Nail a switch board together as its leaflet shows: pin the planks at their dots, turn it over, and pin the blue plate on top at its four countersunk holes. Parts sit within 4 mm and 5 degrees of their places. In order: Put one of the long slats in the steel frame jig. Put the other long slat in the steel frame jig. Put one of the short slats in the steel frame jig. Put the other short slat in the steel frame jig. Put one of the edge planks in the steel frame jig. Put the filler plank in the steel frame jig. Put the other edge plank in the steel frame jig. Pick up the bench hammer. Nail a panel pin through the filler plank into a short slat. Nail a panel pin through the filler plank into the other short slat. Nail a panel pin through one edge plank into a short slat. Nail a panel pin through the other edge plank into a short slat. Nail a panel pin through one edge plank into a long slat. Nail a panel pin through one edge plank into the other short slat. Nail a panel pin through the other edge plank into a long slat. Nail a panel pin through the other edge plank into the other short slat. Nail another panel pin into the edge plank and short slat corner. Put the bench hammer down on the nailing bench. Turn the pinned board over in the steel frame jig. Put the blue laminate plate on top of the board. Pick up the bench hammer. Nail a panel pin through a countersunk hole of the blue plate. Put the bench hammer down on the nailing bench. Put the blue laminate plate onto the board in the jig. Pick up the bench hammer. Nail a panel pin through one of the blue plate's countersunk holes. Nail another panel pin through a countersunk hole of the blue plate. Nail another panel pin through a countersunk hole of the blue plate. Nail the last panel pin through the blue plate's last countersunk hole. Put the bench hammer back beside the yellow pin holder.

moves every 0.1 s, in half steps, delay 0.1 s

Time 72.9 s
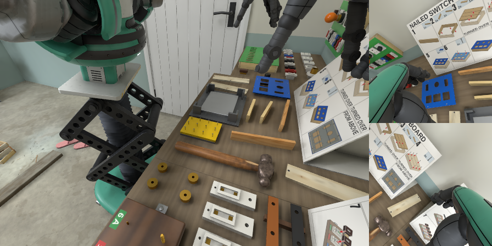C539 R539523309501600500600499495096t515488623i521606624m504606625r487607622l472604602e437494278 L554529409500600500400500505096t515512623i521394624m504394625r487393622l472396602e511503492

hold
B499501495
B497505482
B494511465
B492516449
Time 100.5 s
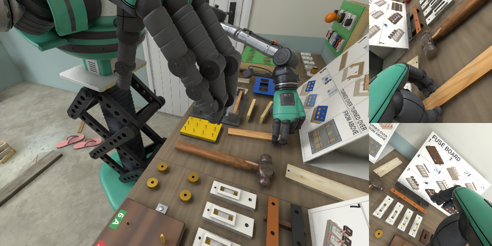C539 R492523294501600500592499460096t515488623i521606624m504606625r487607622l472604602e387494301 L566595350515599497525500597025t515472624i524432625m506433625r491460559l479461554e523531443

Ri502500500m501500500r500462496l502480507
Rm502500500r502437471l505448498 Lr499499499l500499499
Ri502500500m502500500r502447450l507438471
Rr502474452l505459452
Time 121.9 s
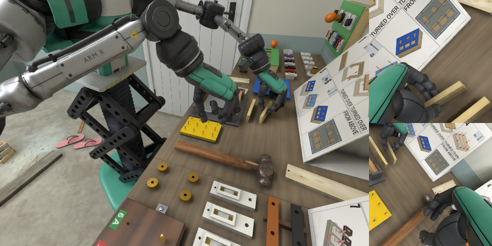C539 R513562331501600500600499499024t515527625i524567626m506566625r490540566l479539560e414538299 L570592381501600500419501558009t515467624i524443626m506442625r490460566l478461560e528530478

Lt500501500i499501499m500505500
Lt500495498i499504498m500502498
Lt501486495i498507497m500505497r500500498l501500498
Lt502477492i498510497m499507496r500500497
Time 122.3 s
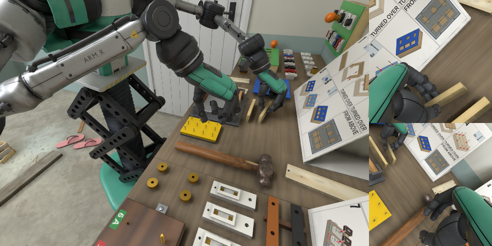C539 R513562331501600500600499499024t515527625i524567626m506566625r490540566l479539560e414538299 L570592381501600500419501558007t515467624i524446625m506445625r490460566l478461560e528530478

Lt503477492i497511496m499509495l501499497
Lt503479492r500500497
Li497512495m499510495r500500497l501500498
Lr500500497l500500498
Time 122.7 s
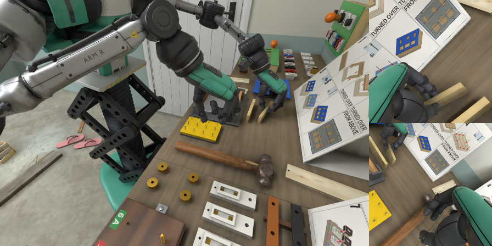C539 R513562331501600500600499499024t515527625i524567626m506566625r490540566l479539560e414538299 L570592381501600500419501558005t515465624i524446626m506444625r490459562l479460556e528530478

Lr500500497l500500498
hold
Lm500510495r500499497l500499498
L499484502502500501500
L499456502
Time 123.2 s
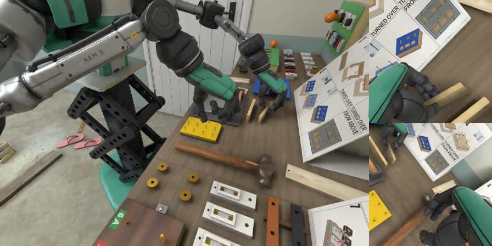C539 R513562331501600500600499499024t515527625i524567626m506566625r490540566l479539560e414538299 L570592381501600500419500558005t515465624i524446626m505444625r490459558l479459553e528530478

L497426503500504500500r499499498l500499498
L492410509500512500500
L483422519500522500500
L474456530502532501500
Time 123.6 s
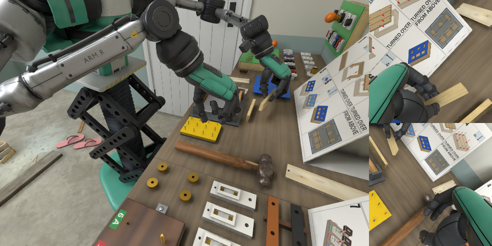C539 R513562331501600500600499499024t515527625i524567626m506566625r490540566l479539560e414538299 L569577383501600500422500562005t515465624i524446626m506444625r490458556l478458551e529526480

L469486537502538501500
L469496537499540502500e488488553
L469500537499542502500
L466500538499542502500
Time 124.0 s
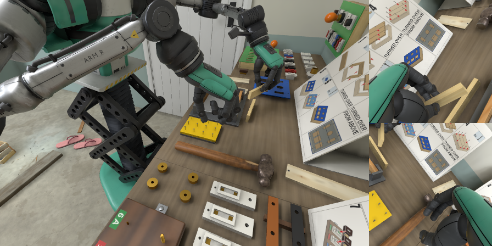C539 R513562332500600500600500499024t515527625i524567626m506566625r490540566l479539560e414538299 L563574390501600500440500580005t515465624i524446626m506444625r490458556l478458551e527523490

L466500538500542500500
L468500538500540500500
L468500538502540501500
L468500538501542503500
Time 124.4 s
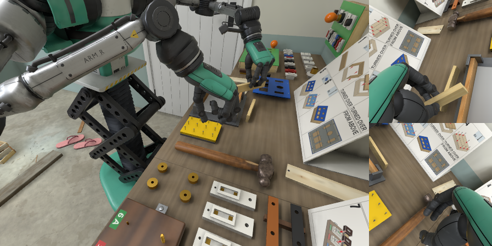C539 R513562331501600500600499499024t515527625i524567626m506566625r490540566l479539560e414538299 L556574397501600501466500594005t515465624i524446626m506444625r490458556l478458551e524522500

L469500537501542503500
L467500536499540502500
L467498536499540502500
L468498538502542501500
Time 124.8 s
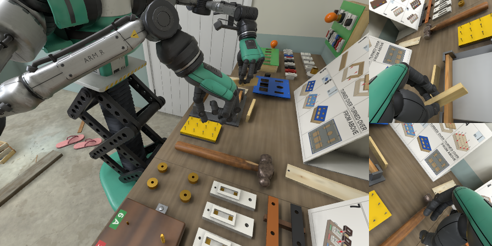C539 R513562331501600500600499499024t515527625i524567626m506566625r490540566l479539560e414538299 L550574405501600500494500600005t515465624i524446626m506444625r490458556l478458551e520521506

L468500538502542501500
L466500538502542501500
L469502537501540503500e488496517
L470506533501536503500e493492510
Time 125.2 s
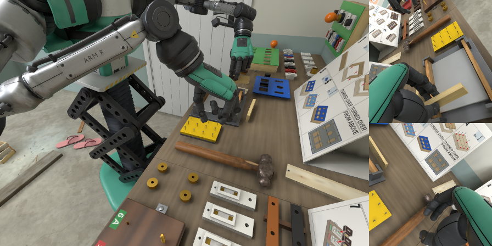C539 R513562331501600500600499499024t515527625i524567626m506566625r490540566l479539560e414538299 L543574413501600501523499597005t515465624i524446626m506444625r490458556l478458551e517521511

L480516526500528500500e494498508
L486532516502518501500
L494532508
hold
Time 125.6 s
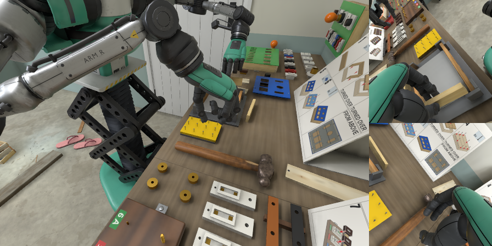C539 R513562332501600500600499499024t515527625i524567626m506566625r490540566l479539560e414538299 L539578417500600501539499592005t515465624i524446626m506444625r490458556l478458551e516521513

hold
hold
L499502497497496507500
L499506493496492514500
L499508493495490515500
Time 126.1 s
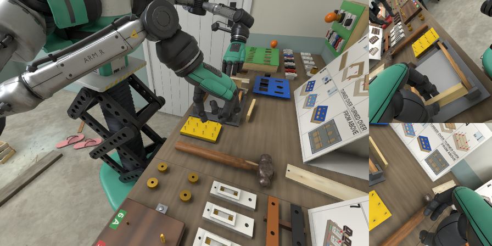C539 R513562331501600500600499499024t515527625i524567626m506566625r490540566l479539560e414538299 L539579417499600501539500592005t515465624i524446626m506444625r490458556l478458551e516522512

L498506495497492512500
L498510499
L500512500499498502500
L504510500
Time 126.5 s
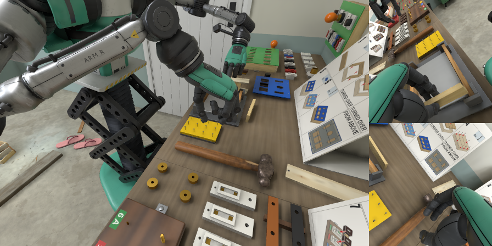C539 R513562331501600500600500499024t515527625i524567626m506566625r490540566l479539560e414538299 L538581416490600498534505594005t515465624i524446626m506444625r490458556l478458551e516524512

L507506499
L504510500498500495500
L499514502496500489500
L498518505496500489500
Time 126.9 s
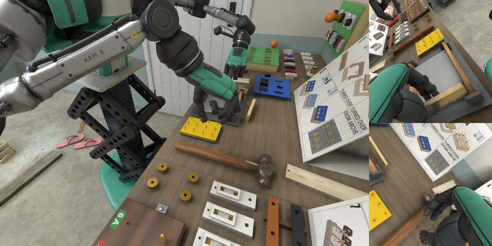C539 R513562331500600500600500499024t515527625i524567626m506566625r490540566l479539560e414538299 L539583416491600498533505594005t515465624i524446626m506444625r490458556l478458551e516524511

L499518506
L498518504
L499518502
L500516500
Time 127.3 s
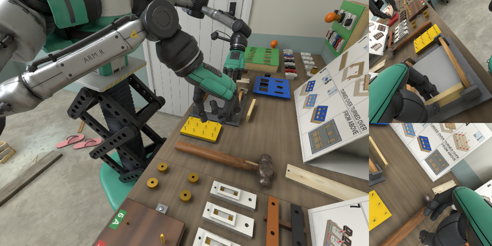C539 R513562332501600500600499499024t515527625i524567626m506566625r490540566l479539560e414538299 L539587417496600496534505594005t515465624i524446626m506444625r490458556l478458551e515525513

L500514500
Lt502480493r500499500
hold
hold
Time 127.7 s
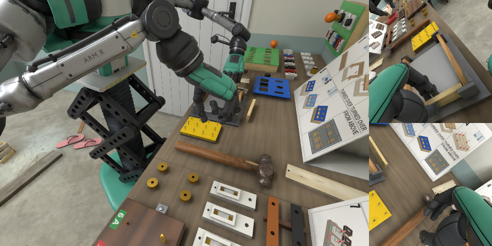C539 R513562331501600500600499499024t515527625i524567626m506566625r490540566l479539560e414538299 L539590417496600496534505594005t515465624i524446626m506444625r490458556l478458551e515526513

L500500500t502485495i498509497m500507497
Lt501495499i499503499m500503499
Lt500501500i500499500m500499500
Lt500501500i500499500m500499500
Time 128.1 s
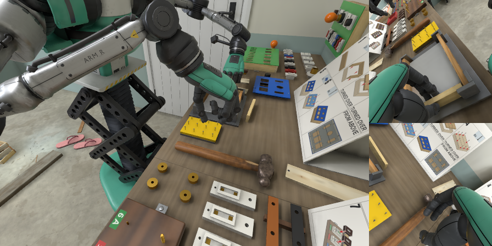C539 R513562331501600500600499499024t515527625i524567626m506566625r490540566l479539560e414538299 L539590417496600496534505594007t514466625i524445626m506444626r490457556l478458551e515526513

Lt500501500i500498500m500498500
Lt500502500i500498500m500498500
Lt500505499i500493499m500494499r500501501l500501501
Lt501508500i500490500m500492500r500500503
Lt501505500i500492500r500501504l501502505
